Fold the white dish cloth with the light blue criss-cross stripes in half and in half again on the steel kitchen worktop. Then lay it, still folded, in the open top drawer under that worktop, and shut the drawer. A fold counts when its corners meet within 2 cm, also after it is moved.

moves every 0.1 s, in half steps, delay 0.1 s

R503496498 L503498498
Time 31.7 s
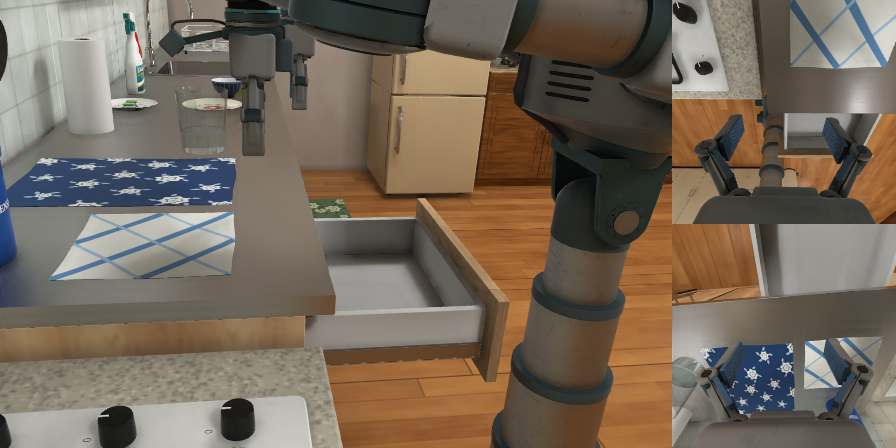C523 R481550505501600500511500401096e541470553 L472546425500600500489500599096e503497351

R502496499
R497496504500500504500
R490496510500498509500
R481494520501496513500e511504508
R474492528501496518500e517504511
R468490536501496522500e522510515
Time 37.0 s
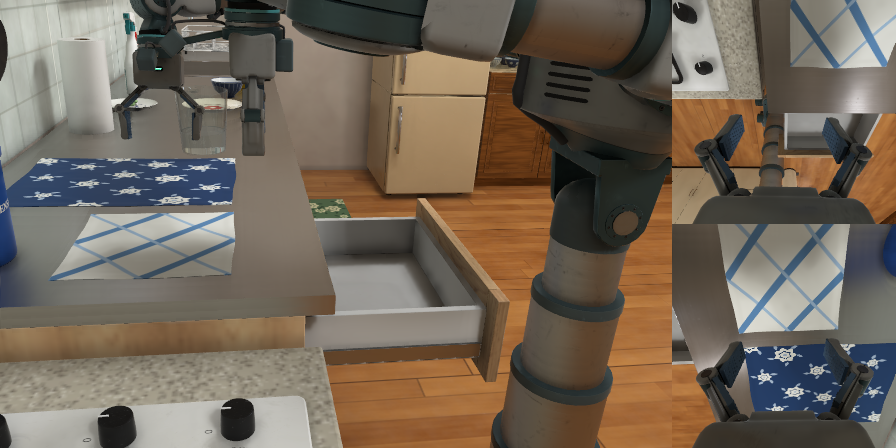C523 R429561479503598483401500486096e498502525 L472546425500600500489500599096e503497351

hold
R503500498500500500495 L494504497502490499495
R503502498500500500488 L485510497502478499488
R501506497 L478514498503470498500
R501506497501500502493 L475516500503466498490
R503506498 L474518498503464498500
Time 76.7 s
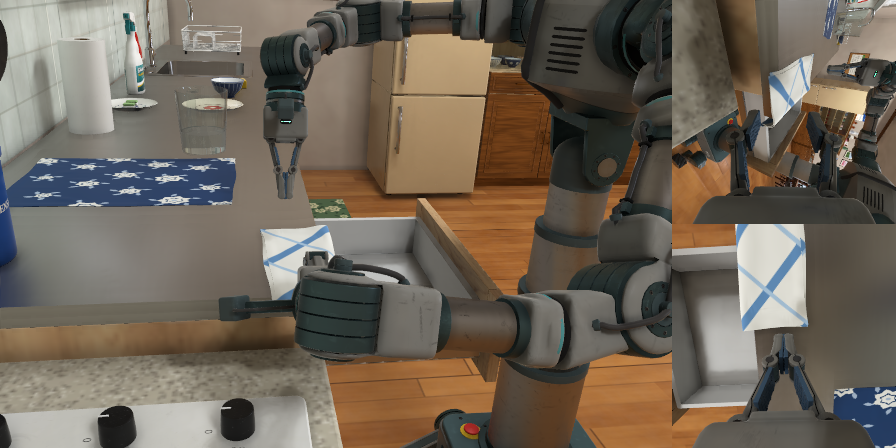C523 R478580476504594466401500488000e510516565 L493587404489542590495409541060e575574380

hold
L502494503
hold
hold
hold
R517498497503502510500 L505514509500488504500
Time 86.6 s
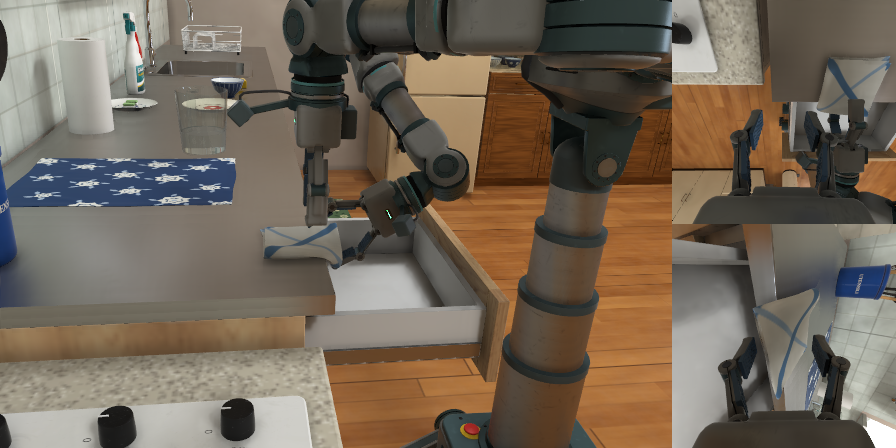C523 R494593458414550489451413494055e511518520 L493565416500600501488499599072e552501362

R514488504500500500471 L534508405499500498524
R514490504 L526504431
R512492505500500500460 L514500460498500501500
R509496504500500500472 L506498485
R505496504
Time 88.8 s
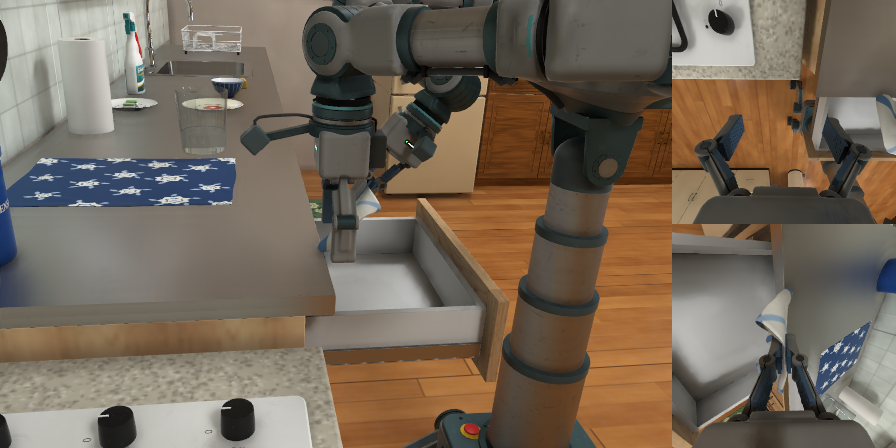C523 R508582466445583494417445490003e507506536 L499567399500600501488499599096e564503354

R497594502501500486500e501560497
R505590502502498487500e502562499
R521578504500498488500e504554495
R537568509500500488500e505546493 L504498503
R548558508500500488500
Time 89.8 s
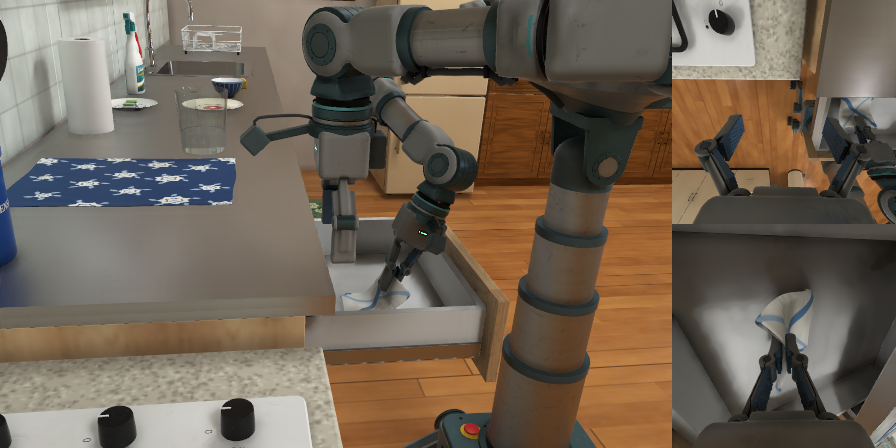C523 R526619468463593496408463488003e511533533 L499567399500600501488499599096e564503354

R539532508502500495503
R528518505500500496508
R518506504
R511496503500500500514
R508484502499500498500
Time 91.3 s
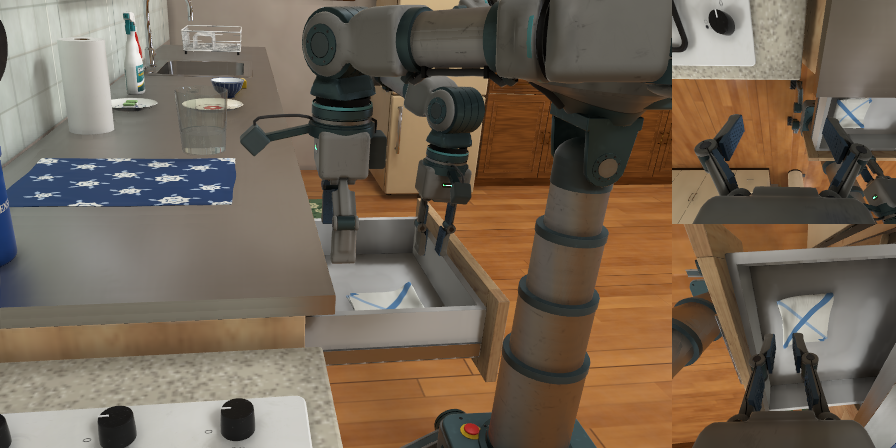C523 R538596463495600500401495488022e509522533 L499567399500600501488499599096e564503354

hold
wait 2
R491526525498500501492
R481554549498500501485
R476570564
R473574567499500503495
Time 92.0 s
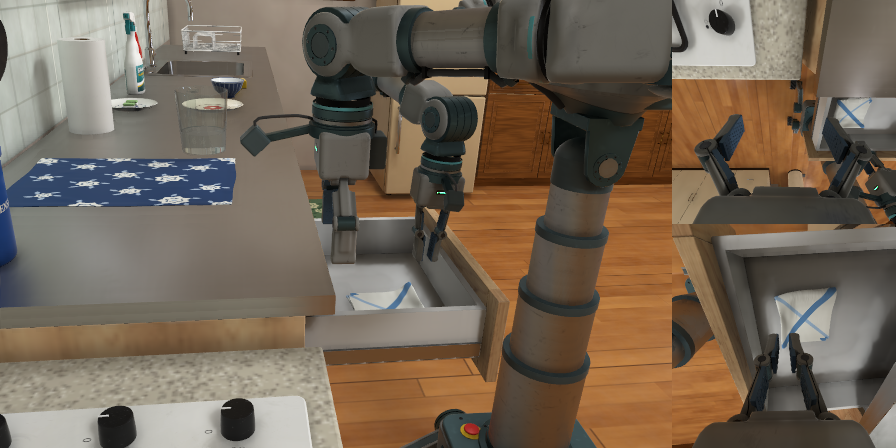C523 R535604469494600500401494488004e509527542 L499567399500600501488499599096e564503354

R481572556
R489566543
R498556526
R506548515e507524501
R510532510
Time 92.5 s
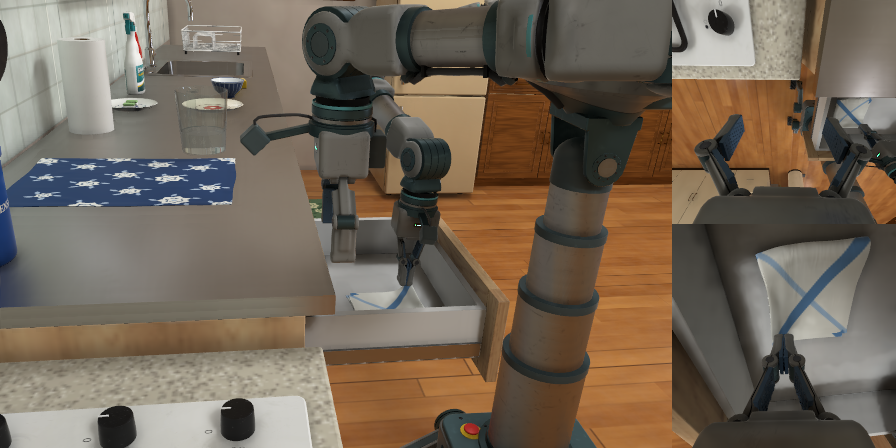C523 R532623481493600499401493488000e511536549 L499567399500600501488499599096e564503354

R510512510
R509484509
R509458504
R510432485
R512418464
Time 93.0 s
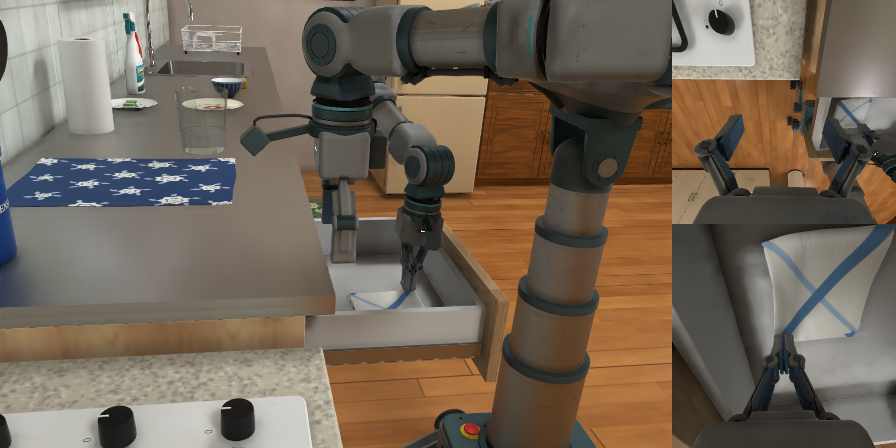C523 R534620482493600499401493488000e510533550 L499567399500600501488499599096e564503354

R514414442
R517418431501500497500
R518426433e496462436
R515436444
R509460467
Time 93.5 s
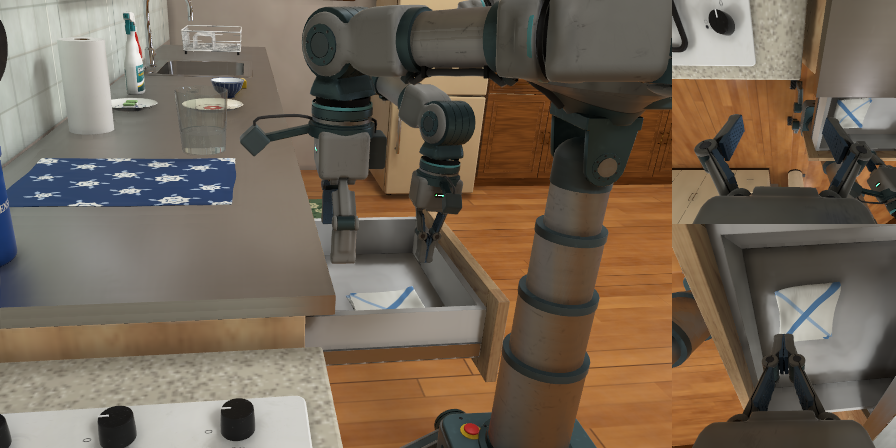C523 R537599466494600500401494488000e509523534 L499567399500600501488499599096e564503354

hold
hold
hold
hold
hold
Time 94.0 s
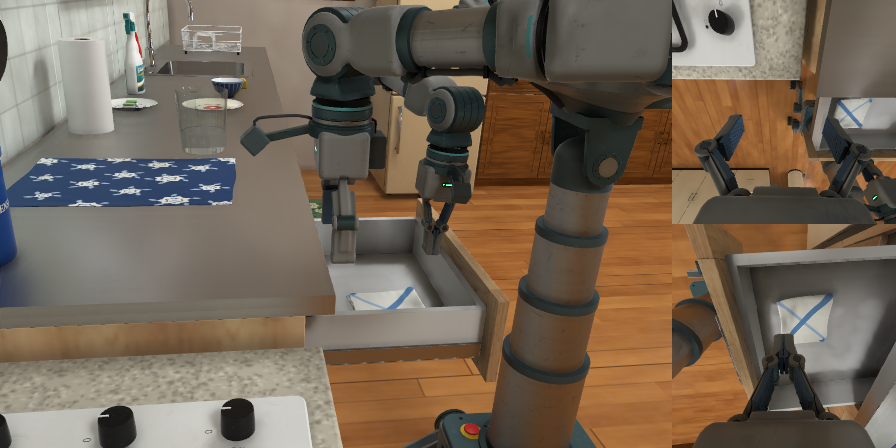C523 R538596463494600499401494488000e509522533 L499567399500600501488499599096e564503354

R528498484502500495500
R556496465501500490500
R576494451502500487500
R586496445501500486500
R589506451501500486500
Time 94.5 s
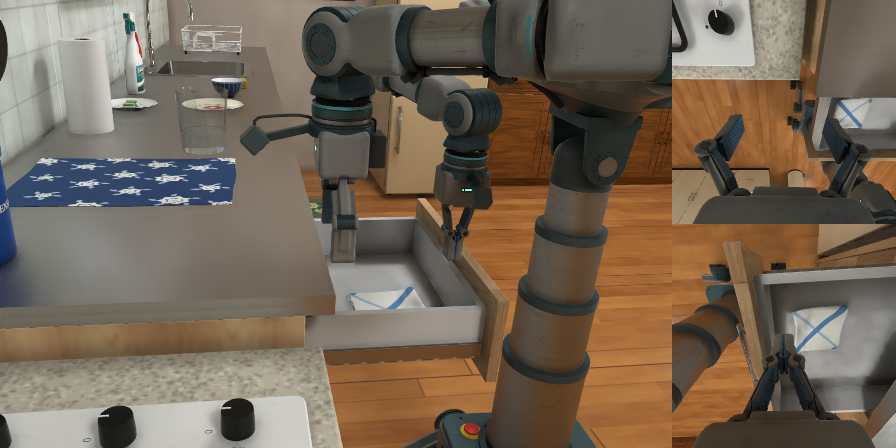C523 R550595454502600501401502488000e512527520 L499567399500600501488499599096e564503354

R582520462501500486500
R564540479501500486500
R540556494500500491500
R507554501
R480542502497500504500
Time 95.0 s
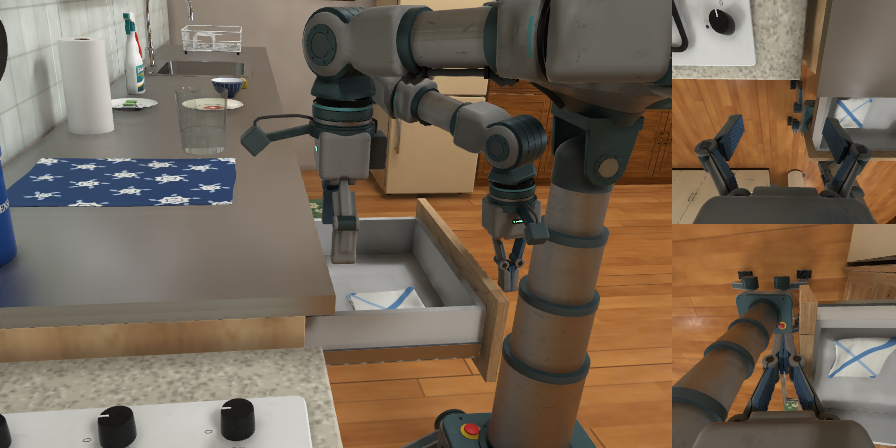C523 R566606446513599503402513488000e518537511 L499567399500600501488499599096e564503354

R458522498496500514500
R435512495496500523500
R420506492496500530500
R413504491494500535500
R412502489495500537500
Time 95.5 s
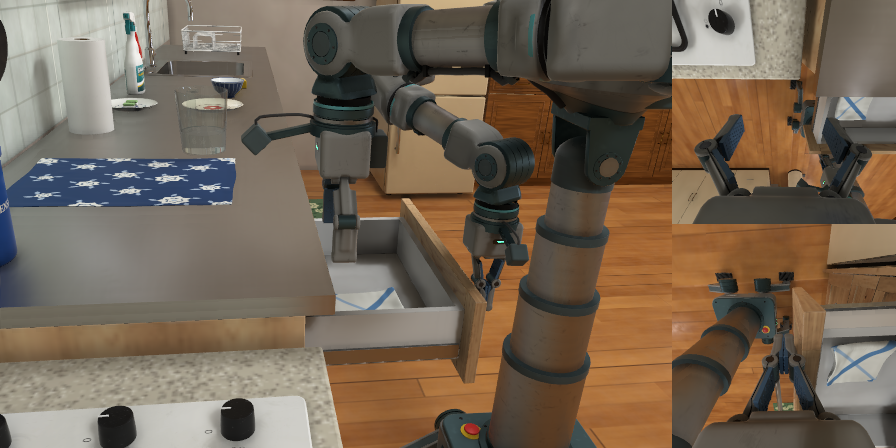C523 R549611445491600499401491487000e517533511 L499567399500600501488499599096e564503354

R417502491495502537500
R422504491493502536500
R429508491493500536500
R432508492495500537500e509516491
R434508493495500537500e509526495
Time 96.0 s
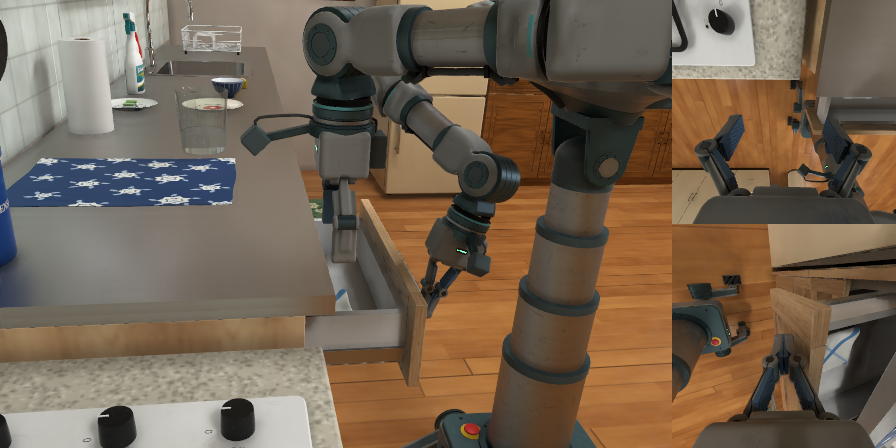C523 R530613442460592495409460489000e518531508 L499567399500600501488499599096e564503354

R434510493494500535500
R434510493494500535500
R438510491494500538500e514528492
R439510493494500538500e516538496
R443510495493500533500e517530490
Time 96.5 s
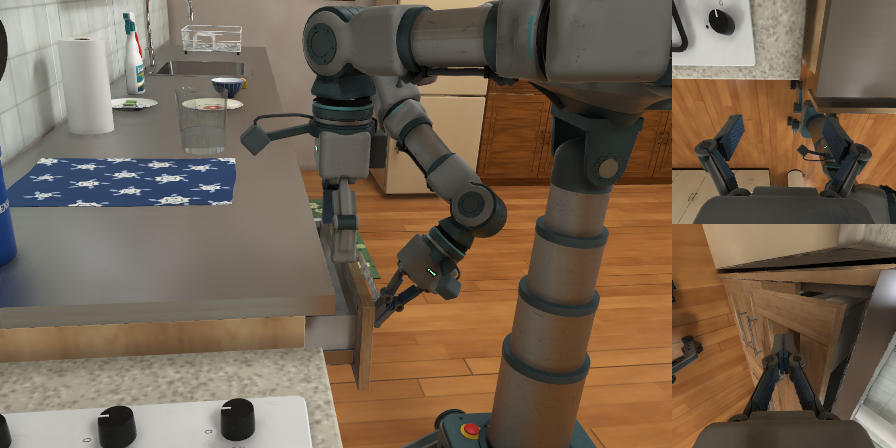C523 R511617440429570492431428491000e521537506 L499567399500600501488499599096e564504354

R444508494496500530500
R453504494496500523500
R461500496498500513500
R466498496498498508500
R467498498498498505500
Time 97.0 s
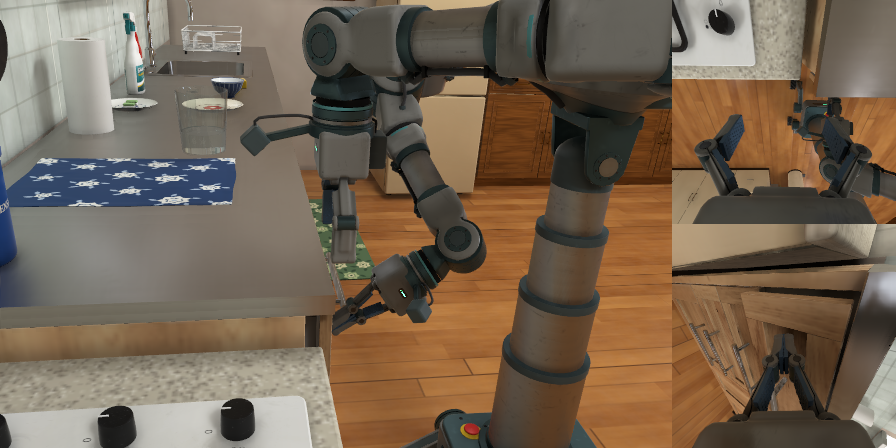C523 R499619438418556490445417493000e523540504 L499567399500600501488499599096e564503354

R471498498500500504500
R477496499
R489496501499500503500
R499496503498500501500
hold
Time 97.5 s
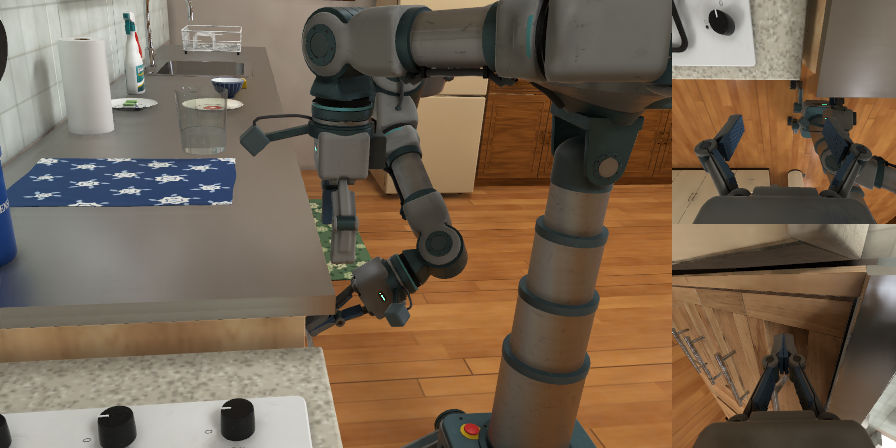C523 R493619437416553490448415493000e523540504 L498567399500600501488499599096e564503354

hold
R525496504500500496500
R550496509501500490514
R566494512501500486500
R569492512502500483540
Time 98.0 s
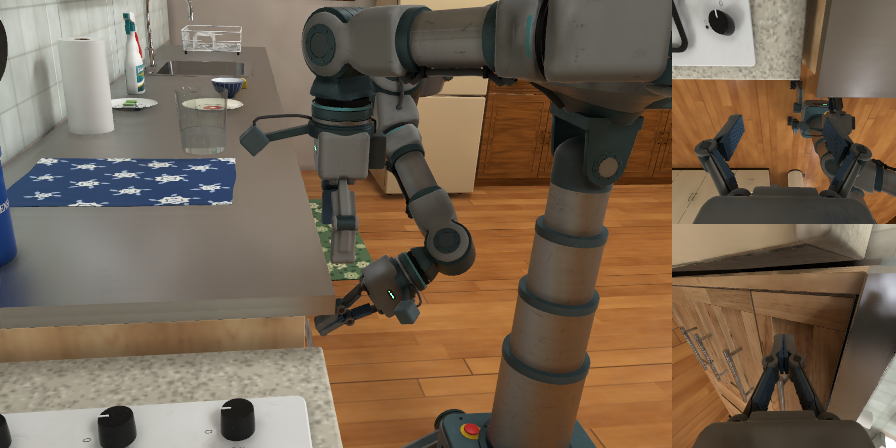C523 R500619438419557490443418493008e523539505 L499567399500600501488499599096e564503354

R566488512504500479531
R560486510504500475540
R556486510503500473535
R551486510504500475535
R544486510504502477500
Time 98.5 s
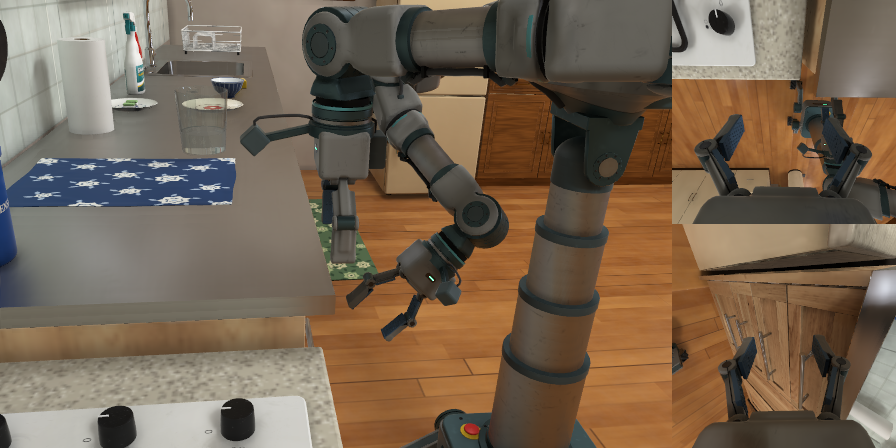C523 R516616440433574491427433491079e520537508 L499567399500600501488499599096e564503354

R536488507504502482500
R523494504501500490500
hold
hold
hold
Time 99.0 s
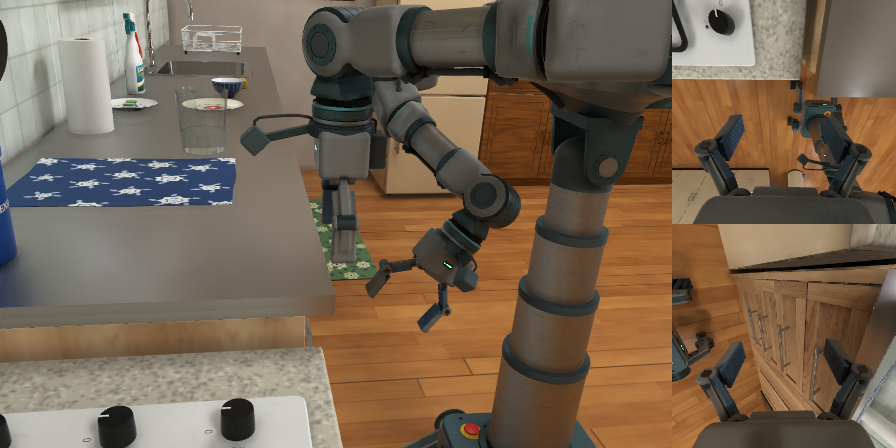C523 R523614441441581493420441490096e520537509 L499567399500600501488499599096e564503354

hold
hold
hold
hold
hold
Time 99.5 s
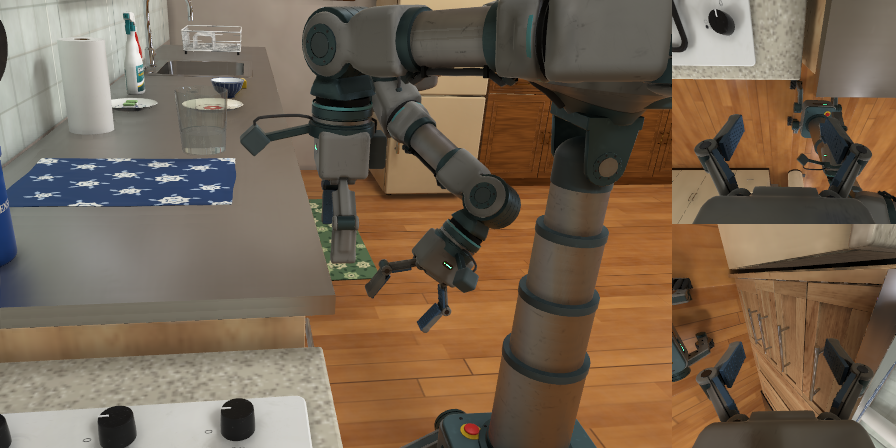C523 R523615441441581493420441490096e520537509 L499567399500600501488499599096e564503354

hold
hold
hold
hold
hold
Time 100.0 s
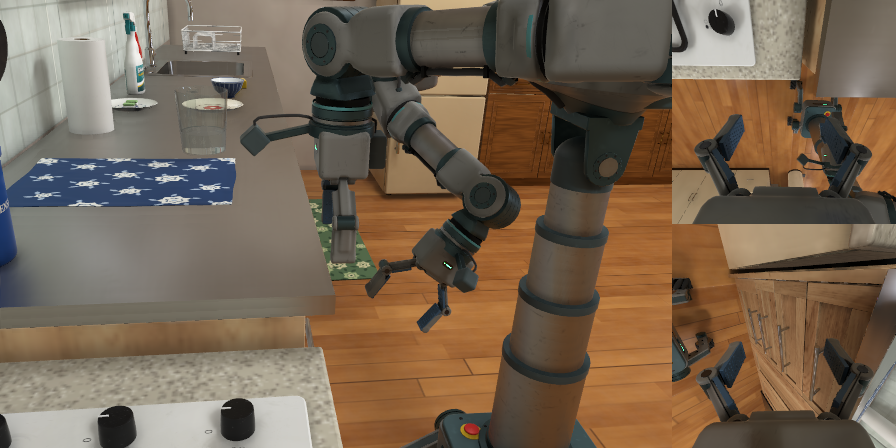C523 R523615441441581493420441490096e520537509 L499567399500600501488499599096e564503354

done
